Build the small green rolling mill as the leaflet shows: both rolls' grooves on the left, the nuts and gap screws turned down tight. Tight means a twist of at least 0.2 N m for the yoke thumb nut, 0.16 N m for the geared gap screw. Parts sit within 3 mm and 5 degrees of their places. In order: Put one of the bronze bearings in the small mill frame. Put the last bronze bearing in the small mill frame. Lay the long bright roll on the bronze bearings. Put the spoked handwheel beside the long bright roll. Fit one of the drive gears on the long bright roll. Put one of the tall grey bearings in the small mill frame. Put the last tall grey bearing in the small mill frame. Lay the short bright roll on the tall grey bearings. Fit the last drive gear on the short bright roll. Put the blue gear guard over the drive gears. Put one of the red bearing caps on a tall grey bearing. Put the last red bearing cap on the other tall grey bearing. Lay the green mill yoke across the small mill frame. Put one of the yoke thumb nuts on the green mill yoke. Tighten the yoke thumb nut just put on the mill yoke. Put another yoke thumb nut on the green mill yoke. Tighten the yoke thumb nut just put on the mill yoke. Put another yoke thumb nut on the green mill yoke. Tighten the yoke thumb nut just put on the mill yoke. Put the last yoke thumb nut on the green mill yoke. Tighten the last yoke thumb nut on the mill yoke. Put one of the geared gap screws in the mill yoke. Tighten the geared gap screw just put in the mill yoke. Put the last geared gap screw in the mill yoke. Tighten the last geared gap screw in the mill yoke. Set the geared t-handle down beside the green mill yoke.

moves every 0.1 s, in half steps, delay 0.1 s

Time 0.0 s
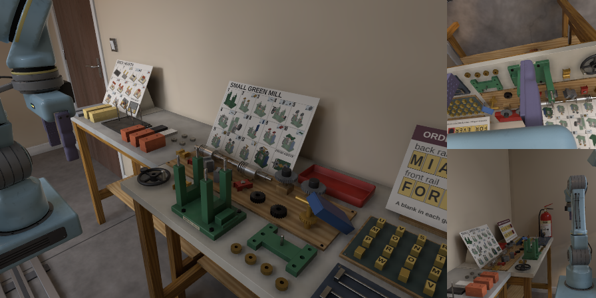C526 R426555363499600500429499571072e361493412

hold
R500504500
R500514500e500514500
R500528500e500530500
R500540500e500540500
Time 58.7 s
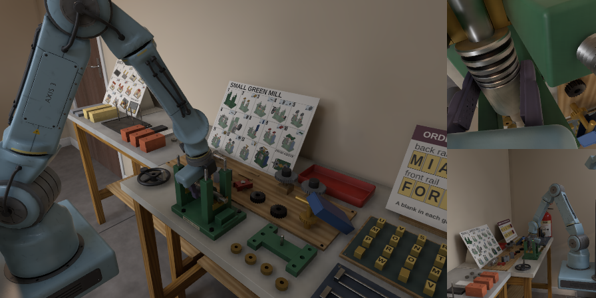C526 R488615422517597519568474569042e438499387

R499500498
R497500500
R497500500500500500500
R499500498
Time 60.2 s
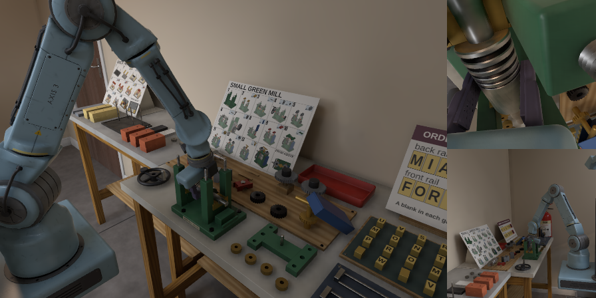C526 R488616422514597520568476569042e440500386

hold
hold
R500500500502500499510
R500500500500500500508
hold
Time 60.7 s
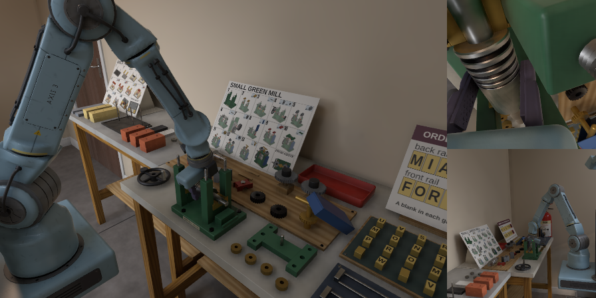C526 R488616422515597520568475569051e440500386

R500500500500500500500
hold
R500500500
R503496503
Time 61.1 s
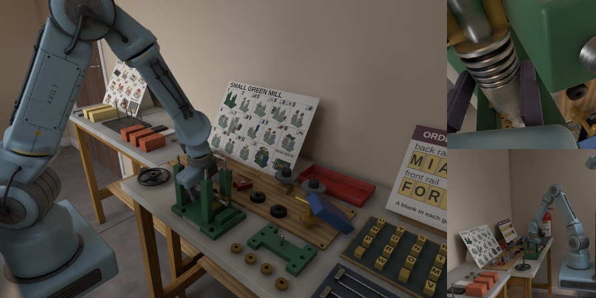C526 R488616422515597520568475569050e440500386

R499470498
R491438489
R490406488499490498500
R495388497495478497500
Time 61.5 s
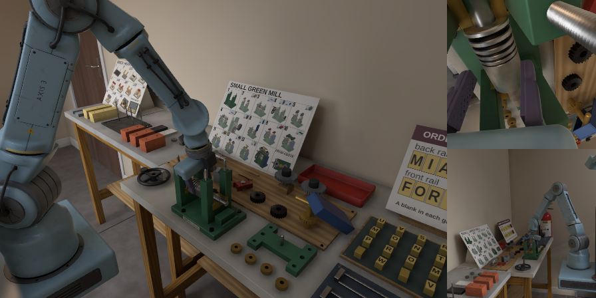C526 R487603421515597520566475571050e430494383

R489392509493466495500
R476410522491456495494
R473440527489448493500
R473468527488440492500
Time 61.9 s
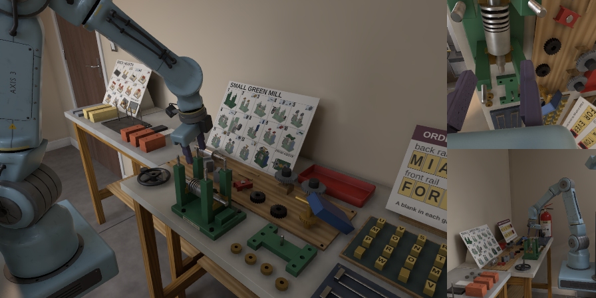C526 R483583424513597518540478589045e415490382

R473486524488438492500
R472492525489438493500
R468496531489436493500
R467498532491438492500
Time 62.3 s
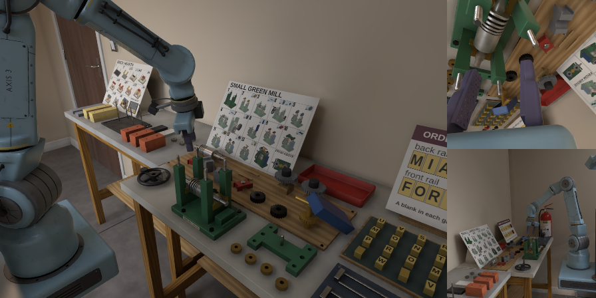C526 R477581430511598516492485599044e412489384

R463500534491436492500
R462500533489436493500
R465502533491438495500
R463502534491436495500
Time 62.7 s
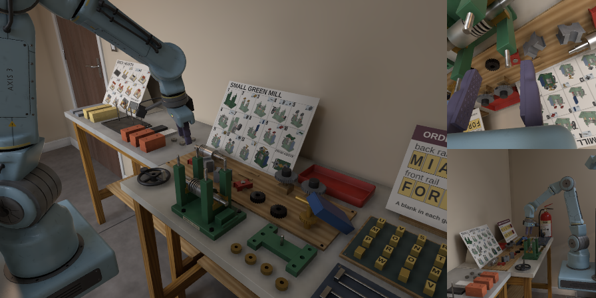C526 R469581438509599514445493584044e410489385

R464504532492438493500
R465506530492438493500e508502501
R467510529492438496500
R473514527492438496500
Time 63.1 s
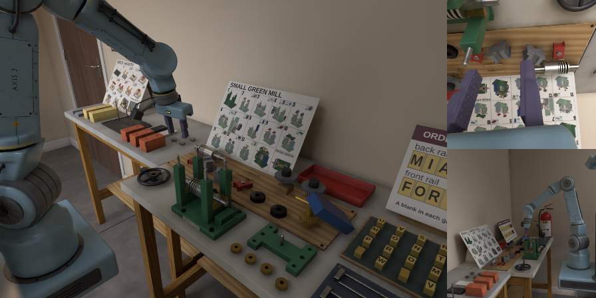C526 R461582445507599511413500549044e412489386

R472518525492436496500
R473524524492436496500
R476528522495436497500
R478530520495436497500
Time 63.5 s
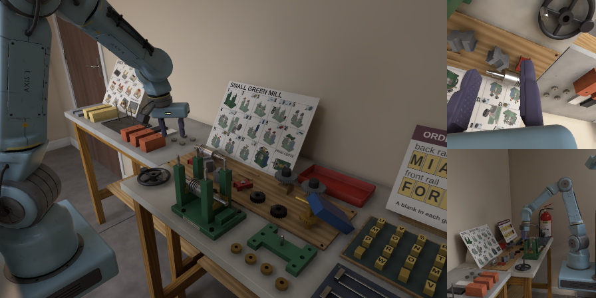C526 R456587450505600508400505501044e418491388

R478534518495436497500
R483538517493438498500
R483542514494438499500
R483544514496436498500
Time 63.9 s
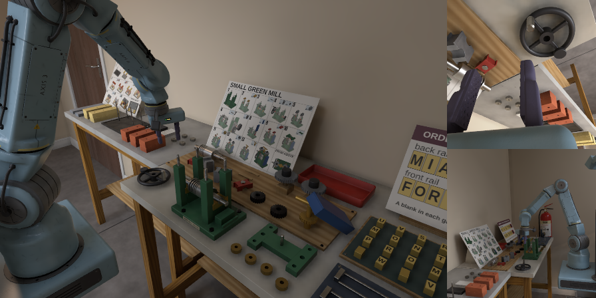C526 R452594453503600506409505459044e424493390

R484544513496436498500
R486544514494438499500e555528517
R486546514496436501500
R484544513497436500500
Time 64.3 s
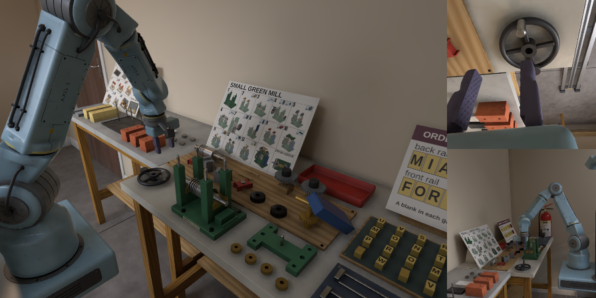C526 R448606457501600503444503417044e438500395

R483544514497436500500
R484546515497436500500
R487544513498438501500
R484542513497438503500
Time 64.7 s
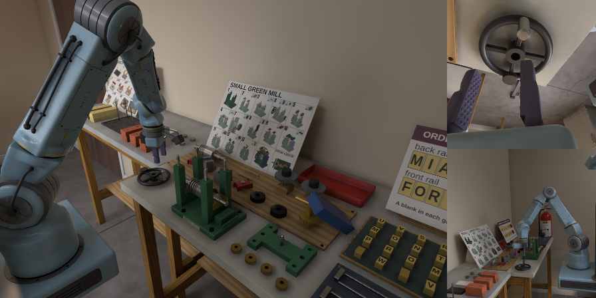C526 R444616460499600501491501400044e448507401

R489530509498456501500
R495514504
R499500498500498500500
hold
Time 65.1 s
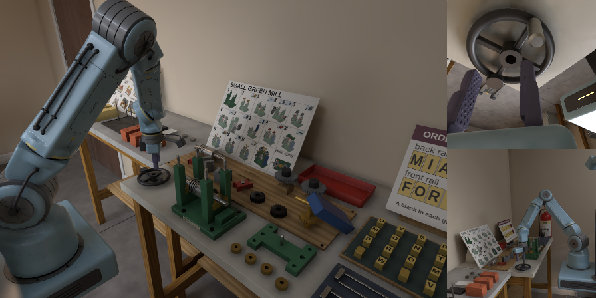C526 R443620461499600500511500401044e451510404

R501500502
hold
R493514498500500500500
R483534495500498500500
R480542498
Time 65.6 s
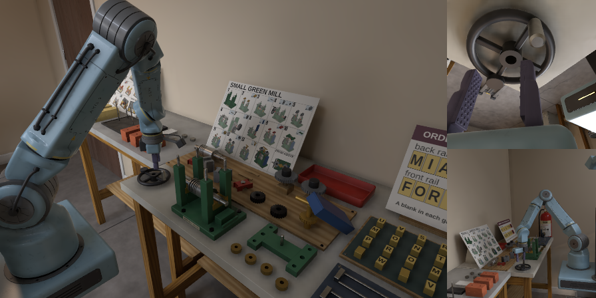C526 R442622461498600500511500401044e452511407

R484540500
R493534501
R498530504
R498520504
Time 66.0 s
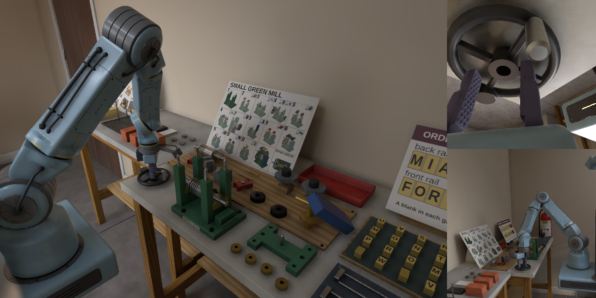C526 R439631461498600500511500401044e453515413

hold
hold
R502500499500500500460
R501500502500500500460
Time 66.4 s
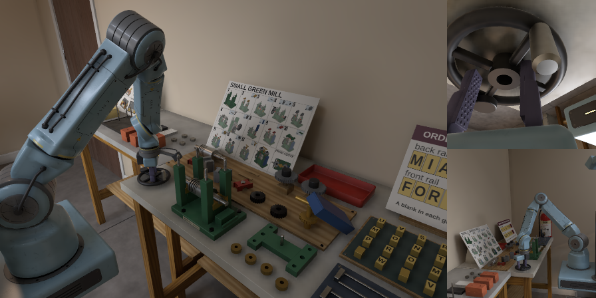C526 R439632461498600500511500401044e453516414

R501500502500500500460
R500500500500500500465
R500500500
hold
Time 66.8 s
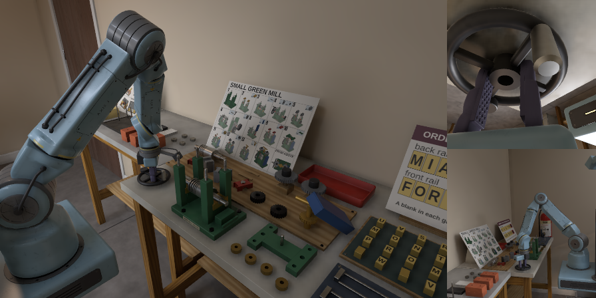C526 R439632461498600500511500401030e453516414

hold
R500468500
R502438499497500497500
R513438484483502483500e459462487
R526456472467504468500e446470523
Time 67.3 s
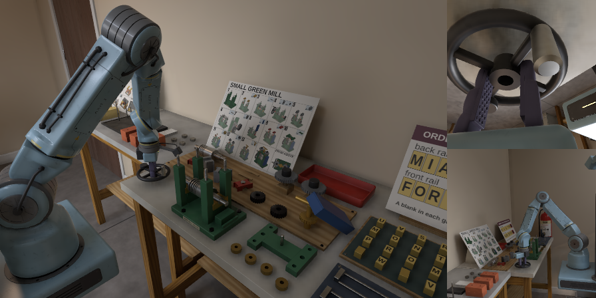C526 R440624460501600497511497401030e448510410

R532468467459504458500e444482545
R532472467459504456500e450492553
R529478469459502456500e456504561
R526484474461502457500e464516567
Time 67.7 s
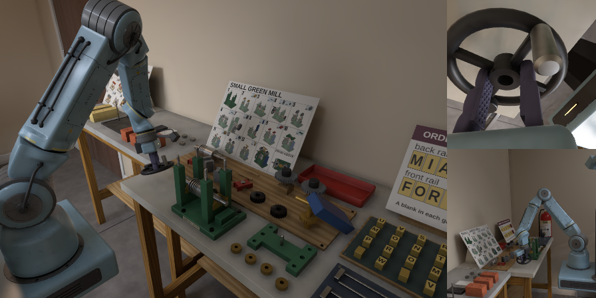C526 R447618453530590468502465406030e438508421

R524488476459504456500e468526572
R522488477459504456500
R521488478461502457500
R522488477461500454500
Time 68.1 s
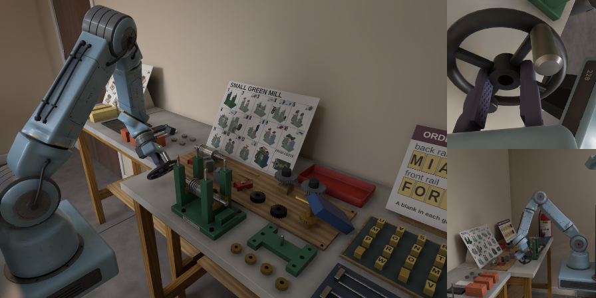C526 R452616447554562443484441421030e431515436

R524490473461500454500
R527488470461500454500
R531488468462500453500
R530490471465498456500
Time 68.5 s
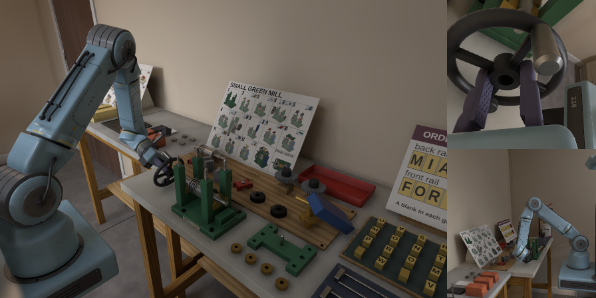C526 R458613441568522430462429441030e425526451

R519492482477498472500
hold
R500498497497500497500
hold
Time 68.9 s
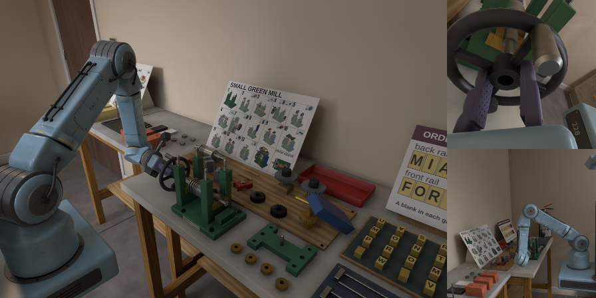C526 R461612438570501429450429449030e423531456

hold
R503498497
R506498495
R507498492500500497500
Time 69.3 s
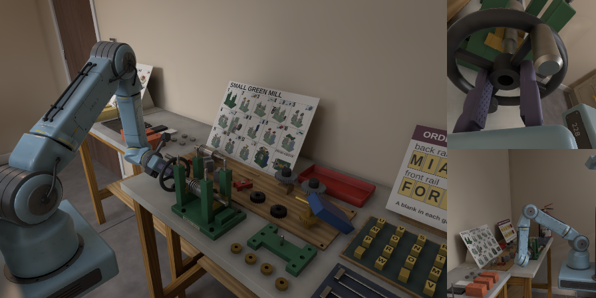C526 R462612437570501429450429450030e424532456

R507498492
R507498492499500498500
R508498491
R507498492
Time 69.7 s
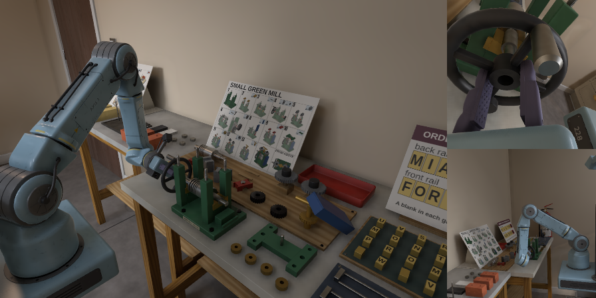C526 R463612436570500429449430450030e425532456

R508498494e512500496
R508498494
R508498494
R507498492
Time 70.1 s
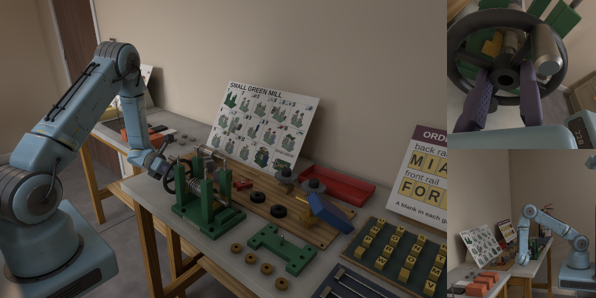C526 R465612434570500429449430450030e427532455

R507498492
R507498492
R507498492
R507498492
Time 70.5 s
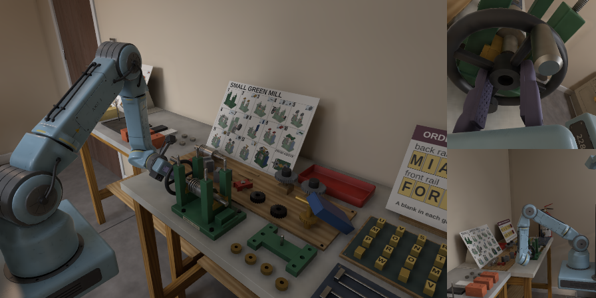C526 R466612433570500429449430450030e428532455

R505498493
R505498496
hold
hold
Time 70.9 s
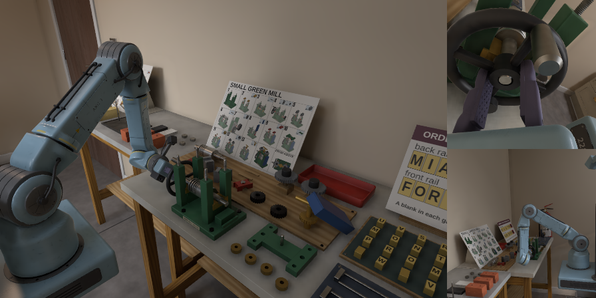C526 R468612432570500429449430450030e429531454

hold
hold
R498498501
hold
R498498501
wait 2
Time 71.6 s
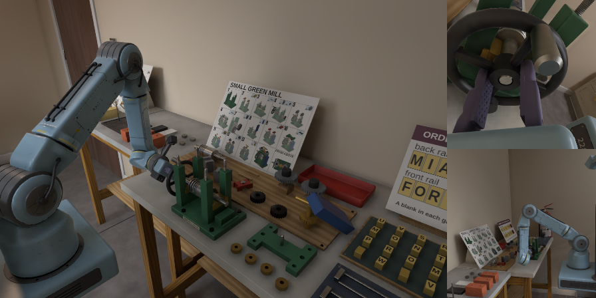C526 R467612432570500429449430450030e429531454

R500500500500500500510
R500500500500500500508
hold
hold
R499498498
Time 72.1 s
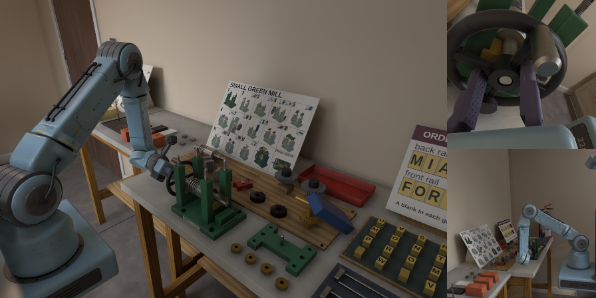C526 R467612432570500429449430450038e429531454

R496496498
R483496511
R464498532
R451500547
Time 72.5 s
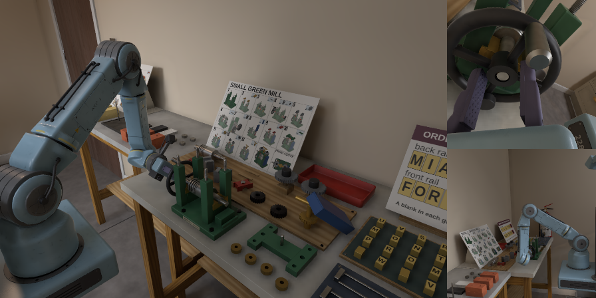C526 R463612435570500429449430450038e425531456

R449500551e462508520
R462472538506500495500e466480496
R481422518517502489500e465432456
R506398501529502485500e475410430
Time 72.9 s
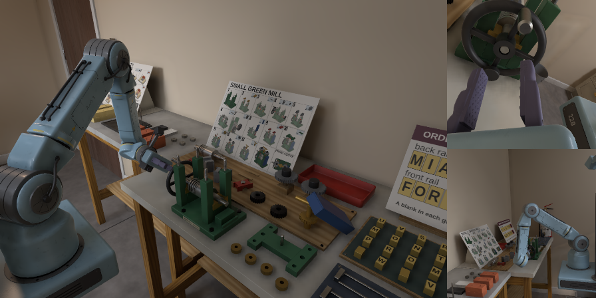C526 R455604443570501429447435446038e417525454

R527406496535504480500e488418425
R539434497541506475518e503444436
R536464497547508470500e515466455
R534484498551510467500
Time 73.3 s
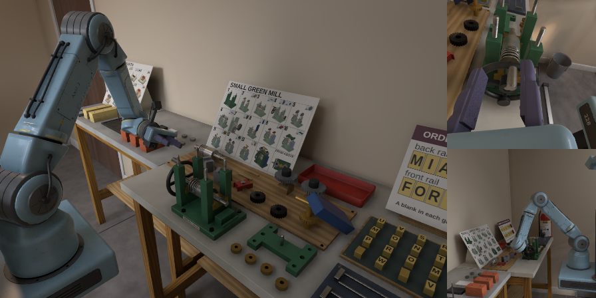C526 R462589442568511428434466433045e417511440

R538494500552510466500
R542498497553512467500
R545500495552514469500
R549502497551516467500
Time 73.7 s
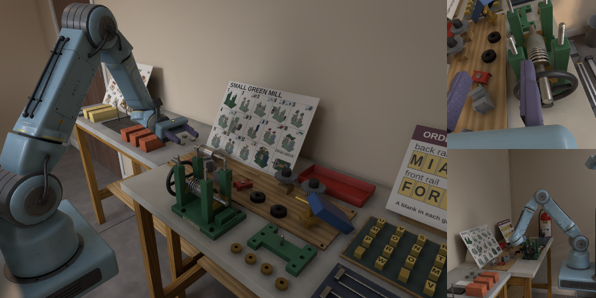C526 R471588442566523428425511435056e422509433

R548504500551518467500
R547504498552520469500e534498472
R549502497552522469500
R549502497551524467500
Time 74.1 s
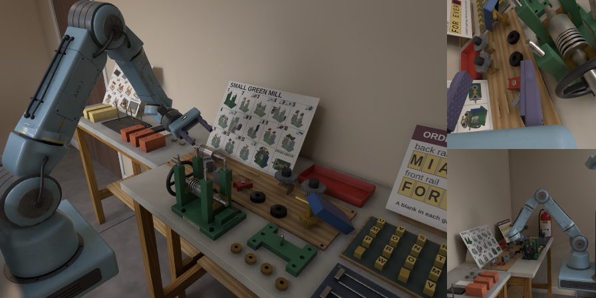C526 R482589441562535430425552459056e429508428

R547502498549526468500
R547504498547528470500
R547504498547530470500
R546506499546530471500
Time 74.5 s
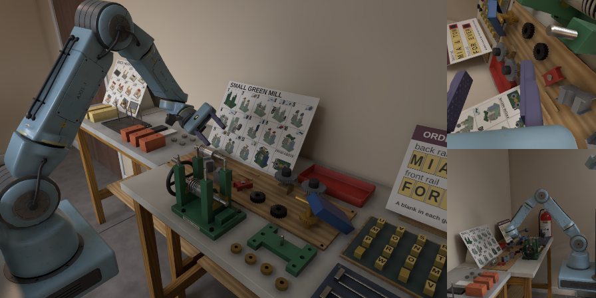C526 R492590441557547432436577499056e435508424

R546506499546532471500e531506478
R544510498546534471500
R542516497544536472500
R538520500543538473500
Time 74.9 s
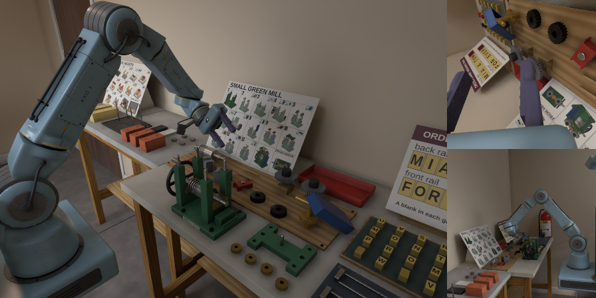C526 R502592440552557436459582540056e441510420

R538522500542540472500
R537524498542540472500
R533530499540540473500
R533532499540542476500e536520487
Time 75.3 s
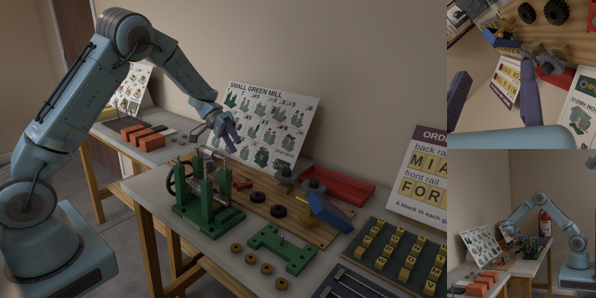C526 R510598440546566441494569572056e448514418

R531536501538544477500e538524487
R529540497535546477500e535524490
R527542499535546477500
R527542499537548478500
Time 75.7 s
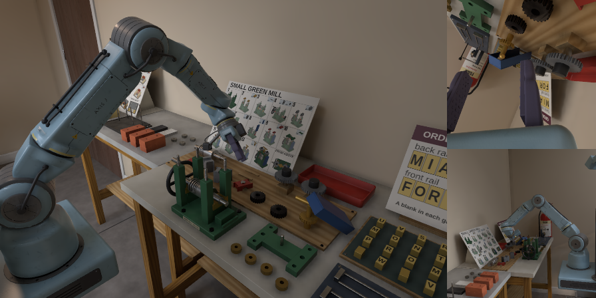C526 R516606440539575446532544584056e456519416

R528540500535550480500
R527542502531550481500
R528542500531552481500
R527540499529552482500
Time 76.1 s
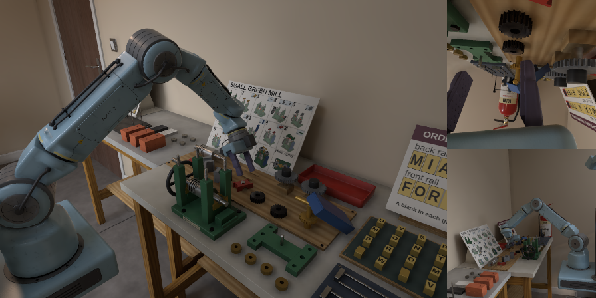C526 R523616440531582452568516571056e463525415

R527540499529552485500e534532485
R520532499521542488500e527526486
R510516500511520494500
hold
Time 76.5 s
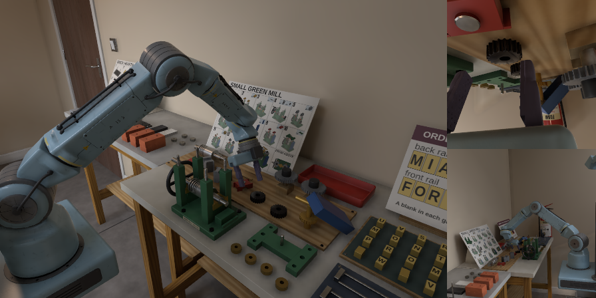C526 R527622440525587456587500549056e468531413

hold
hold
R507512487
R514522473
R513526469
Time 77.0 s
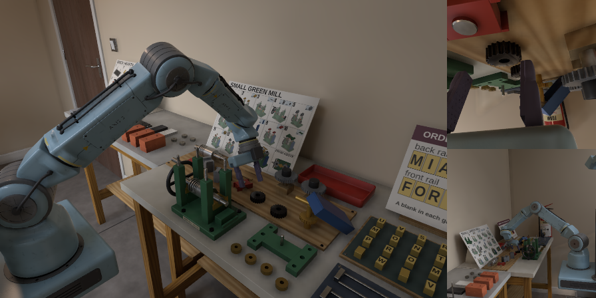C526 R528624438525587457587500550056e470532412

R510524474
R507524479
R502520486
R501510494
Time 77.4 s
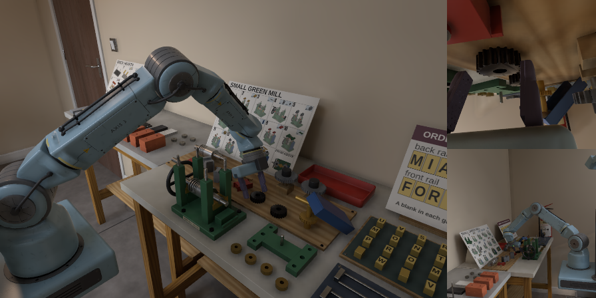C526 R530629433525587457587500550056e471534410

hold
R500500500
R497500500500500500460
R498500501500500500460
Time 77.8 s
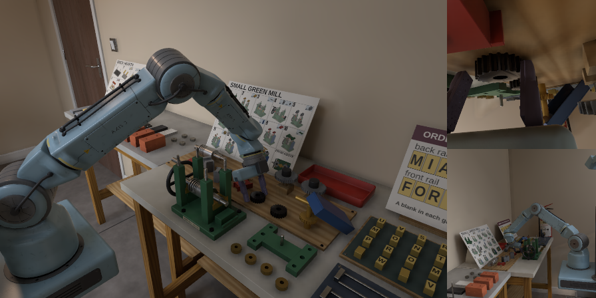C526 R530630432525587457587500550056e472534410

R500500500500500500460
R500500500500500500460
R499500498500500500490
R500500500500500500490
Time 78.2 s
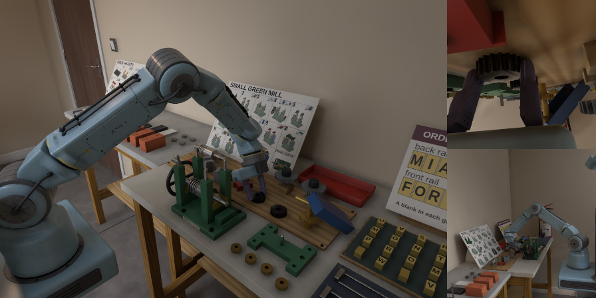C526 R529630432525587457587500550042e472533410

R500500500500500500490
hold
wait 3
R500468500
R499436498503500503500
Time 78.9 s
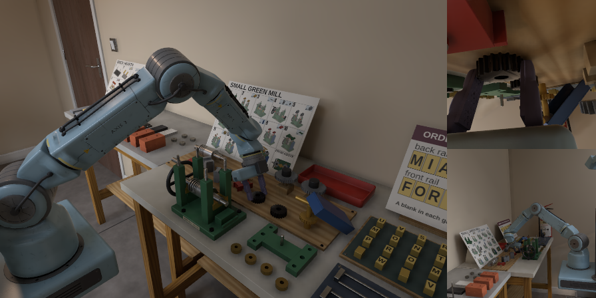C526 R530628432525587457587500550042e471532409

R490432488517498517500e489460445
R481448477532496533500e503468408
R479454468540494540500
R476456470543492540500
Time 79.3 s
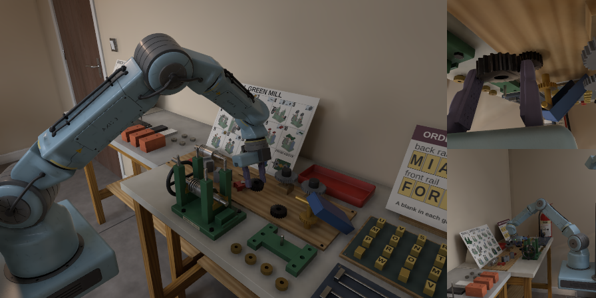C526 R526615428507597476585507553042e469524393

R474462467544492539500
R473468460545494541500
R473474457547494539500e513520395
R474482462547492537500e516532398
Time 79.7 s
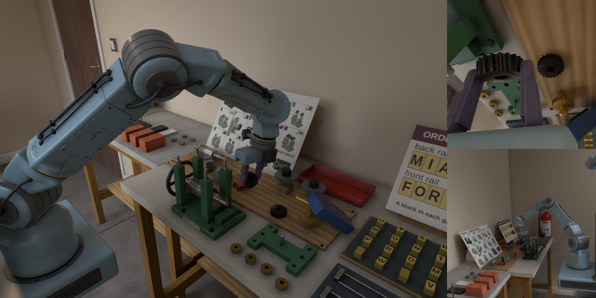C526 R520608420479597509579512560042e471525371

R473488460547494537500e514538402
R471492457549494535500e512546406
R472494453550494534500e509554406
R474496454549496532500e510562410
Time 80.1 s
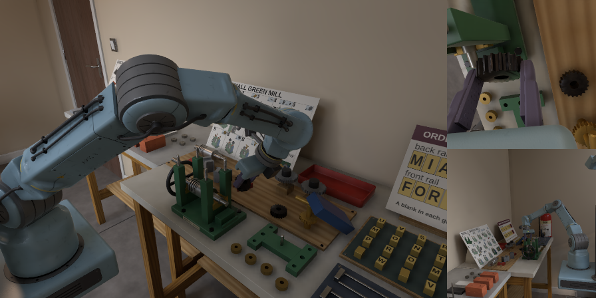C526 R514605411454579540573508567041e473534350

R477498462549498532500e511572417
R479508468548498531500
R483540470532498521500
R487568472514498512500
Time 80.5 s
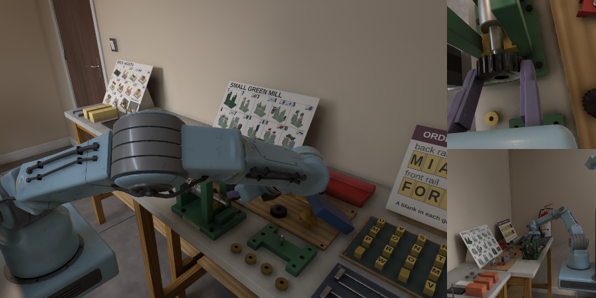C526 R510609404440552561572501570041e475549335

R493552482
R498518494
hold
hold
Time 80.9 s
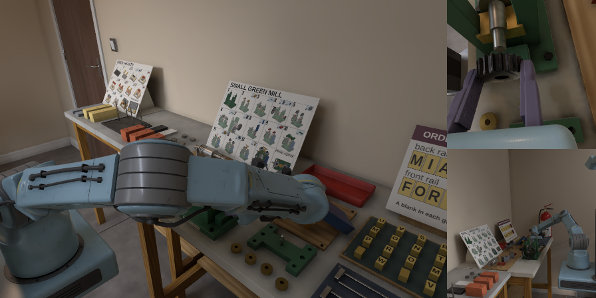C526 R509615401439550561571501570041e476554333

hold
R497500503
R495500507501500502500
R493500508
R493500508
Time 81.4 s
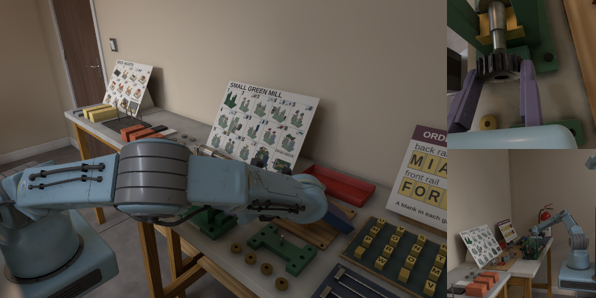C526 R508616402438549562571501570041e476554334

R493500508
R493500508
R492500506e499502496
R491500508
